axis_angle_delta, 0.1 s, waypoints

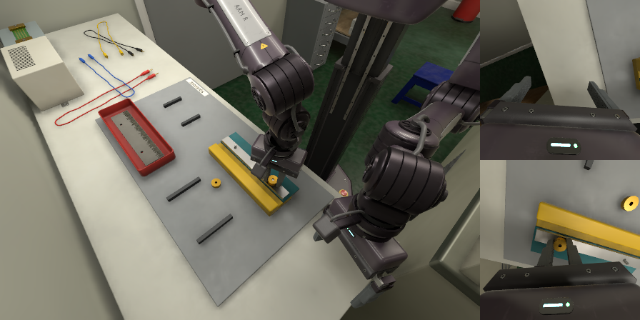R 448 27 56, 0 0 -100, 23 -97 0, 23. L 548 236 110, 26 8 -96, -53 -82 -21, 110. Base. Camera 734 173 554, -44 -40 -80, -66 75 -1

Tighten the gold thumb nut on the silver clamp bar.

right position: 0.0 0.1 -0.1; rotation: 0.16 -0.07 -0.98 2.3; gripper: 3.4
left position: 0.0 0.0 0.0; rotation: -0.37 0.59 0.72 0.7
base: 0.0 0.0 0.0
